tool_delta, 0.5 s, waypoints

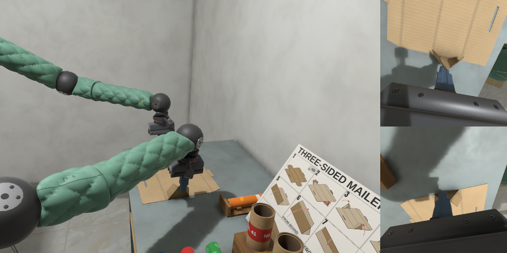R 1 538 783, -6 99 15, -94 0 -34, 0. L -103 538 1078, 5 99 -15, -94 0 -33, 0. Base. Camera 602, 2 37 93, 100 -5 0

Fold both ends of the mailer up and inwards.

R459504520500466500500 L540504519500534500500 B500500500
